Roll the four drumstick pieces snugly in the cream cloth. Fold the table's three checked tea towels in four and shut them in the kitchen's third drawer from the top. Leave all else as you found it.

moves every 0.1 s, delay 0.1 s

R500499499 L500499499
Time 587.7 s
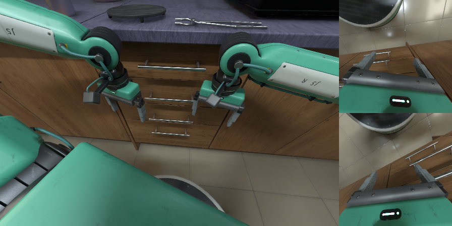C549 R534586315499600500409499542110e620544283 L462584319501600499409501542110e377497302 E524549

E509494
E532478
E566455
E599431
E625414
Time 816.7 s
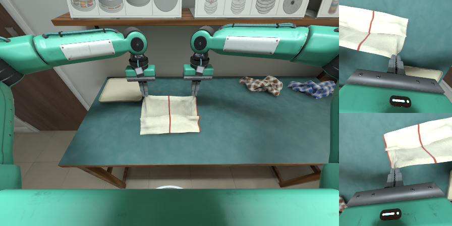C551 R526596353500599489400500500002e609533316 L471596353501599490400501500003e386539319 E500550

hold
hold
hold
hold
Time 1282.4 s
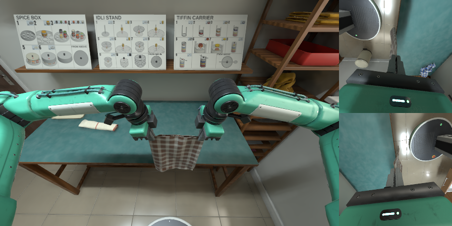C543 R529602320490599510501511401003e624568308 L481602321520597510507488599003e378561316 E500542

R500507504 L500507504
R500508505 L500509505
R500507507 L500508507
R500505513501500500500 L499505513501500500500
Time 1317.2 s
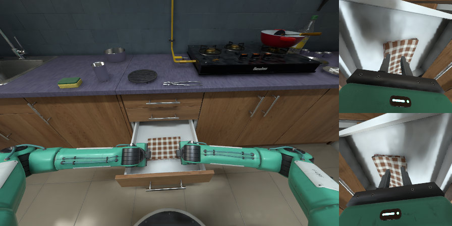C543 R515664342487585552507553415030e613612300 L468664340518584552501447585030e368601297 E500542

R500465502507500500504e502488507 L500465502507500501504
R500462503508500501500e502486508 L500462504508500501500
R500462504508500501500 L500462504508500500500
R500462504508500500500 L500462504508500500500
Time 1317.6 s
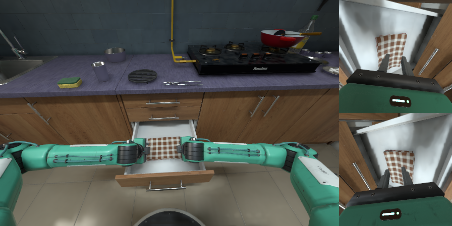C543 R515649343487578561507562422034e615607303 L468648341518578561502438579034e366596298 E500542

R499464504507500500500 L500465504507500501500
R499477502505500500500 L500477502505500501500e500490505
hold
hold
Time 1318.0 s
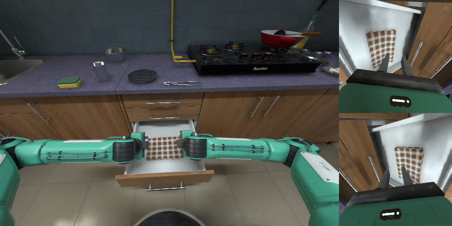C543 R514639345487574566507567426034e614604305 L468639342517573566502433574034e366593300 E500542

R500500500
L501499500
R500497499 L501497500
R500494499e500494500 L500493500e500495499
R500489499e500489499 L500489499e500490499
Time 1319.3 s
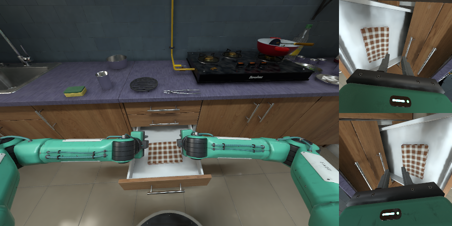C543 R514638345487574566507567426034e614602305 L468637343517573566502433574034e366591300 E500542

R500477499e500478500 L500477499e500478500
R500477499e500478500 L500477499e500478500
R500477500e500478500 L500477499e500478500
R501478500e501478500 L500478500e500478500
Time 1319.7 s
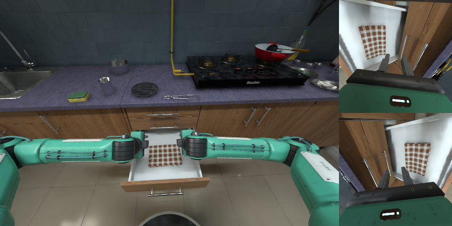C543 R514638344487574566507567426034e614602305 L468637342517573566502433574034e366591300 E500542

R501479499e501479500 L500480500e500479500
R500480499e500480500 L500480499e500480500
R500478499e500479500 L501478499e500479500
R500476499e500478500 L501476499e500478500
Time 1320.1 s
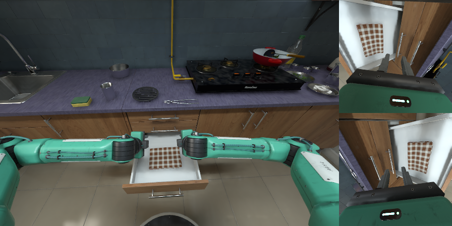C543 R514638345487574566507567426034e614602305 L468637342517573566502433574034e366591300 E500542

R500477499e500478500 L500477499e500478500
R500479499e500479500 L500479499e500479500
R500478499e500479500 L500478499e500479500
R501477499e500478500 L500477499e500478500
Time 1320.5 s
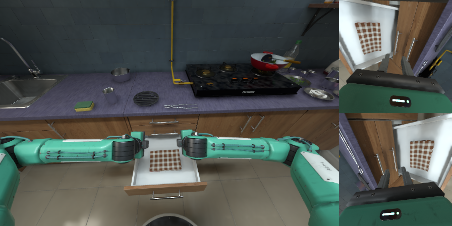C543 R514638344487574566507567426034e614602305 L468638342517573566502433574034e366591300 E500542

R500478499e500478500 L500478499e500478500
R500478499e500478500 L501478499e500478500
R500476499e500478500 L501477499e500478501
R501477499e500478500 L500477499e500478500
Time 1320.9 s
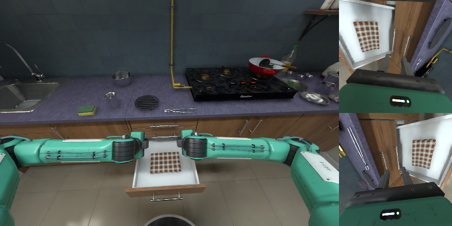C543 R514638344487574566507567426034e614602305 L468638342517573566502433574034e366591300 E500542

R501478500e500479500 L500478499e500479500
R500480500e500480500 L500479499e500480500
R500480499e500480500 L501479499e500480500
R500478499e500479500 L500478499e500479500
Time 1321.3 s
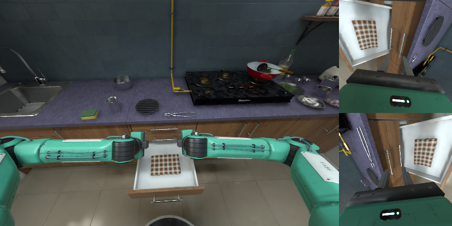C543 R514638345487574566507567426034e614602305 L468637342517573566502433574034e366591300 E500542

R500478499e500479500 L500478499e500479500
R500478499e500479500 L500478499e500479500
R500480499e500479500 L501480499e500479500
R500482499e500480499 L501483500e501480500
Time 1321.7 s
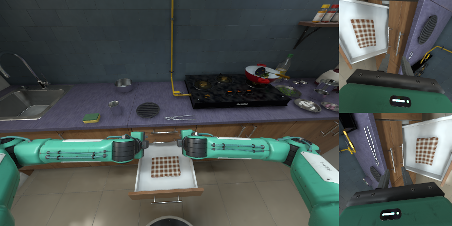C543 R514638344487574566507567426034e614602305 L468638342517573566502433574034e366592300 E500542

R501486499e501484498 L500487499e500484499
R501491499e501490499 L500490499e500490499
R500496499e500496500 Le500495500
Re500499501
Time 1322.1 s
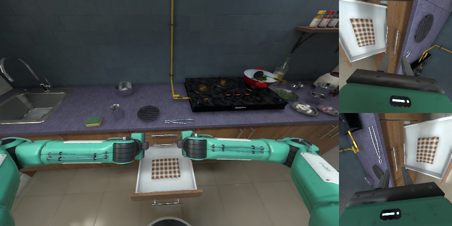C543 R515640345487574566507567426034e614604304 L468640342517573566502433574034e366593300 E500542

R500498499
hold
hold
hold
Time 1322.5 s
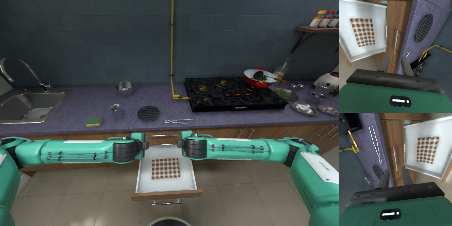C543 R514639344487574566507567426034e614604304 L468639342517573566502433574034e366593300 E500542

B499503497
B497508488
B495516476
B494524464
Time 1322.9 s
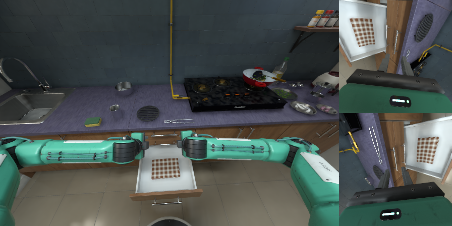C543 R514639344487574566507567426034e614604302 L468639342517573566502433574034e366593300 E500542

B492531454
B490537445
B489542437
B488547430
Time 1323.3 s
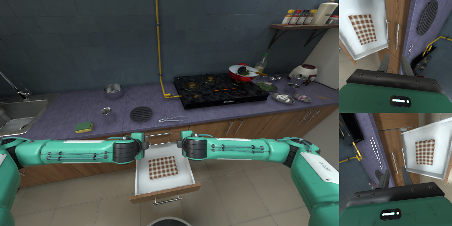C543 R514639344487574566507567426034e614604300 L468639342517573566502433574034e366593302 E500542

B487550425
B487553421
B487554419
B487554419
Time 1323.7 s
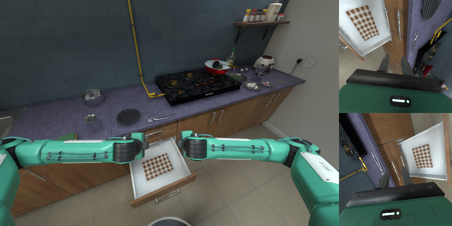C543 R514639345487574566507567426034e614604300 L468639342517573566502433574034e366593303 E500542

B487553421
B488551424
B488548429
B489543436
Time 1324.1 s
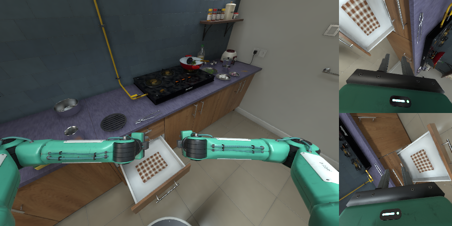C543 R515639345487574566507567426034e614604301 L468639343517573566502433574034e366593302 E500542

B490537444
B492530454
B493524464
B495517475
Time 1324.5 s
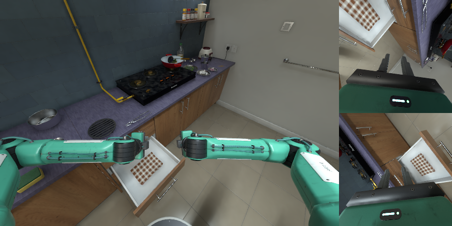C543 R515639345487574566507567426034e615604303 L468639343517573566502433574034e367593301 E500542

B497509486
B498503494
B497501492
B494502484
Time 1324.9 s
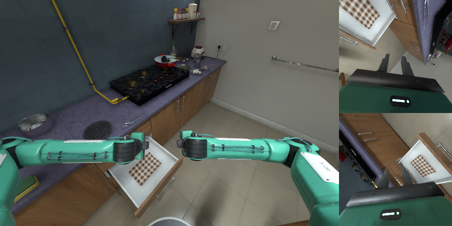C543 R515639344487574566507567426034e615604303 L468639342517573566502433574034e367593300 E500542

B491503475
B488505468
B484506460
B481507452
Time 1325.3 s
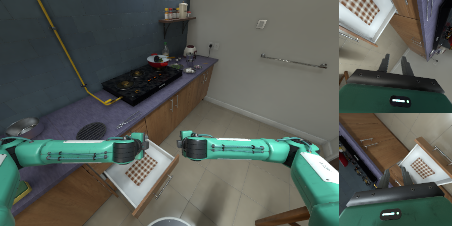C543 R514639344487574566507567426034e615604301 L468639342517573566502433574034e367593300 E500542

B479508444
B478510438
B475511432
B473511427
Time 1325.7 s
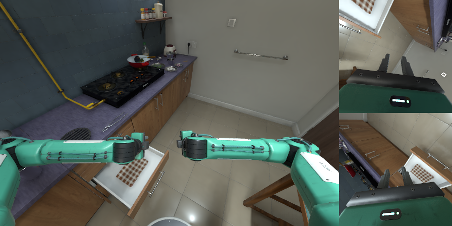C543 R514639344487574566507567426034e616604300 L468639342517573566502433574034e368593301 E500542

B472512423
B471513420
B469513418
B469513416
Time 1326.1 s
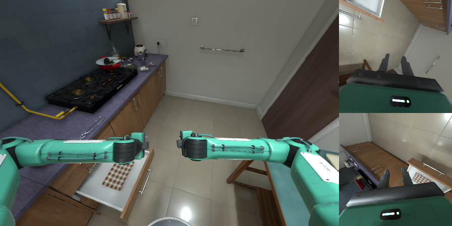C543 R514639344487574566507567426034e616604299 L468639342517573566502433574034e368593302 E500542

B469514415
B469514415
B469513416
B470513418
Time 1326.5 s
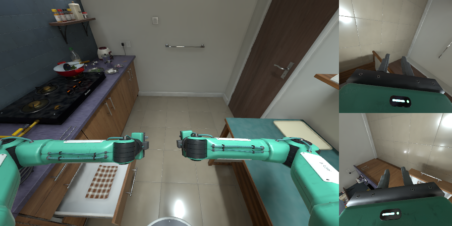C543 R514639344487574566507567426034e614604304 L468639342517573566502433574034e366593300 E500542

B471512421
B472512425
B474511430
B476510435
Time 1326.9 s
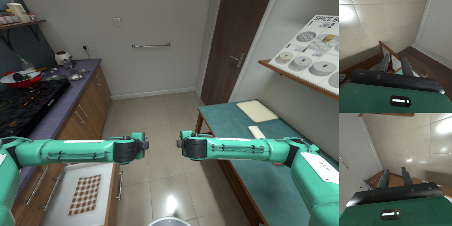C543 R514639344487574566507567426034e616604300 L468639342517573566502433574034e368593302 E500542

B479509441
B481508448
B483507455
B486505463
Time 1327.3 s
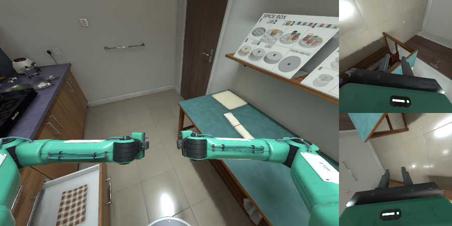C543 R514639345487574566507567426034e615604302 L468639342517573566502433574034e367593301 E500542

B489504471
B492503480
B496502488
B499500494
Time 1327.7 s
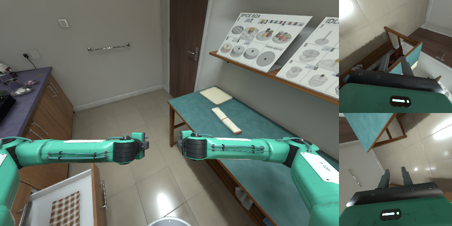C543 R514639345487574566507567426034e614604304 L468639343517573566502433574034e366593300 E500542

B500497493
B500494485
B501491475
B501488466
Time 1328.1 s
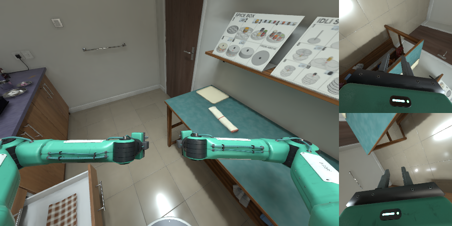C543 R515639344487574566507567426034e617604303 L468639342517573566502433574034e368593301 E500542

B501485457
B500483449
B501480441
B501478435
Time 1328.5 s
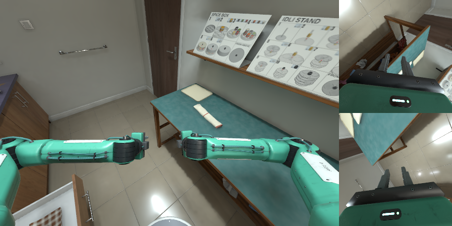C543 R515639344487574566507567426034e618604301 L468639342517573566502433574034e370593302 E500542

B501476429
B500474424
B500473420
B500472418
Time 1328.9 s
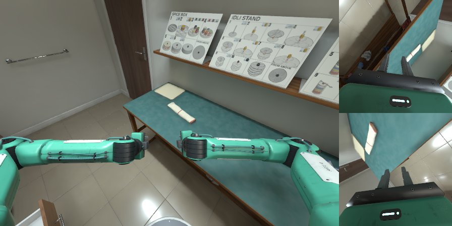C543 R515639344487574566507567426034e619604300 L468639342517573566502433574034e371593303 E500542

B500472417
B500471416
B501472416
B501473419
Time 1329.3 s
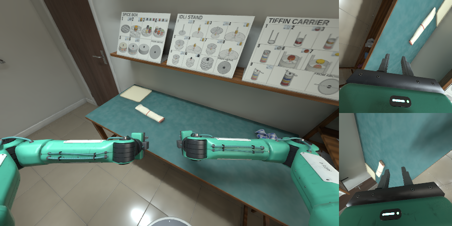C543 R515639344487574566507567426034e619604300 L468639342517573566502433574034e370593303 E500542

B500474422
B500474426
B501476431
B501479437
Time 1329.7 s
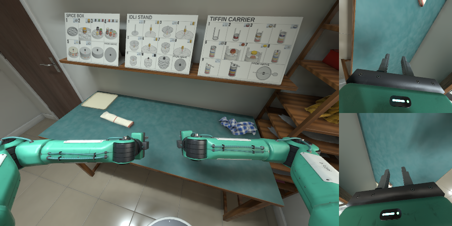C543 R514639344487574566507567426034e618604301 L468639342517573566502433574034e369593303 E500542

B500481444
B500483452
B501486460
B501490469
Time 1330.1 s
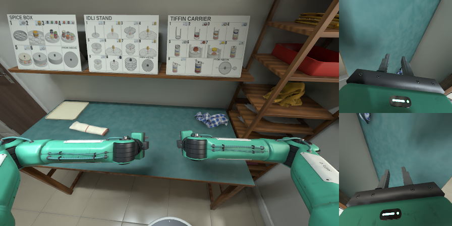C543 R514639344487574566507567426034e616604303 L468639342517573566502433574034e368593301 E500542

B501493478
B500496488
hold
hold
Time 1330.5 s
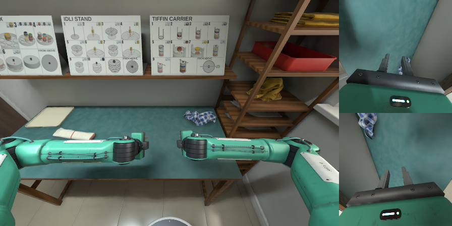C543 R514639344487574566507567426034e614604304 L468639342517573566502433574034e366593299 E500542

hold
hold
hold
hold
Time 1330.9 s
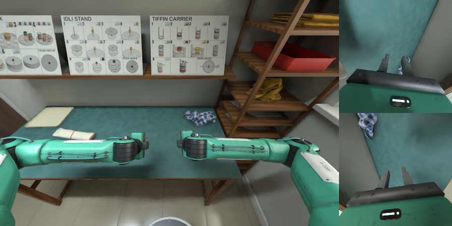C543 R514639344487574566507567426034e614604304 L468639342517573566502433574034e366593300 E500542

hold
hold
B507498494
B520495483
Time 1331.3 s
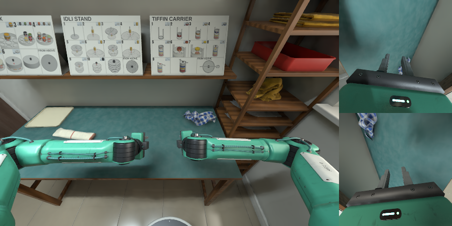C543 R515639345487574566507567426034e615604305 L468639343517573566502433574034e367593300 E500542

B534492472
B540491466
B539491467
B529493475
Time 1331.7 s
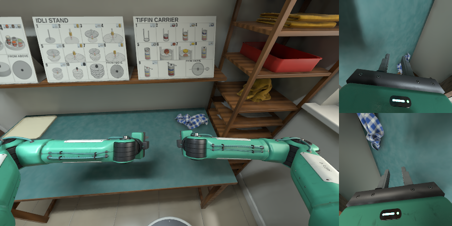C543 R514640344487574566507567426034e614604303 L468640342517574566502433574034e366593298 E500542

B515496487
hold
hold
hold
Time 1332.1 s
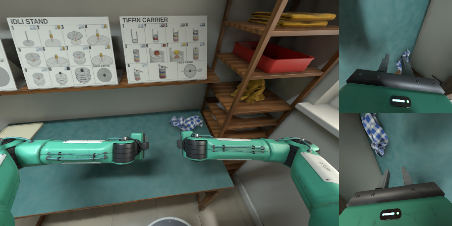C543 R514639344487574566507567426034e614604305 L468639342517573566502433574034e366593300 E500542

hold
hold
hold
hold
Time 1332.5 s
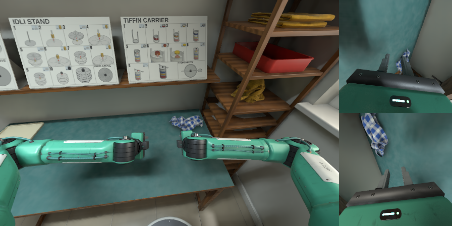C543 R514639344487574566507567426034e614604304 L468639342517573566502433574034e366593299 E500542

hold
hold
hold
R500501499 L500501499
R500506499e500507500 L500506499e500507500
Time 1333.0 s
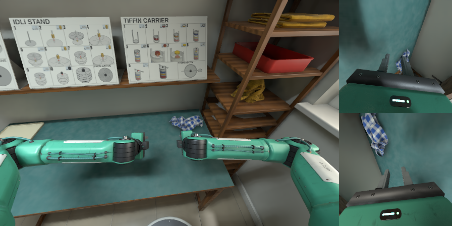C543 R514639344487574566507567426034e614604304 L468639342517573566502433574034e366593299 E500542

R500514499e500515500 L500514499e500515501
R500522499e500522500 L501522499e501522500
R501526499e500524498 L501526499e501524499
R501524499e500522499 L500524499e500523499
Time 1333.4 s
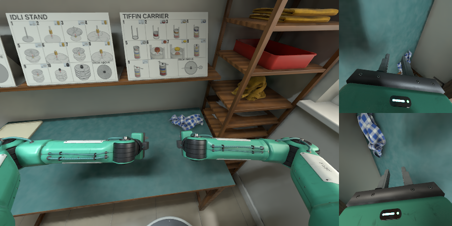C543 R514640344487574566507567426034e614606304 L468640342517573566502433574034e366595299 E500542

R500521499e500521500 L500521499e500521500
R500518499e500520501 L500518499e500520501
R500513499e500519502 L501514499e500518502
R500505499
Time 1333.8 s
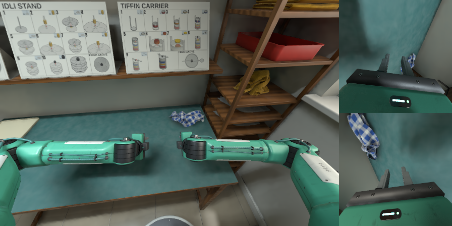C543 R515641344487574566507567426034e614605304 L468641342517573566502433574034e366595299 E500542

R500500499
L500498499
hold
hold
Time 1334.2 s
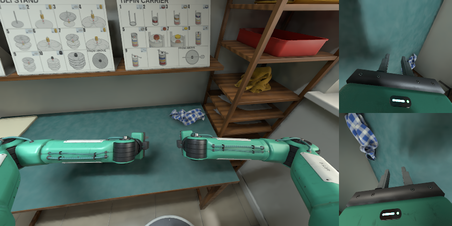C543 R514639344487574566507567426034e614604304 L468639342517573566502433574034e366593300 E500542

R502498504498507503500 L502498506498498499500
R503496509496514505500 L505497511496495498503
R504496511495517506500 L507496514494494497500
R504496511495516506500 L506497514494495497500
